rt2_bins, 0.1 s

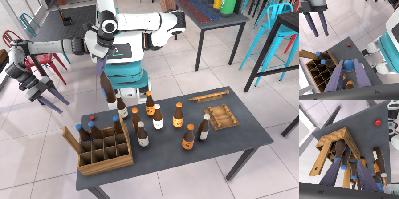R 452 -253 297, 18 55 -82, -94 33 1, 48. L 364 -30 450, -11 -39 -91, -97 24 1, 29. Base. Camera 1031 239 936, -68 -5 -73, 1 100 -7

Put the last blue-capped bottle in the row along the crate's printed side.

0 128 128 128 128 128 128 160 147 124 126 127 129 133 254 128 128 128
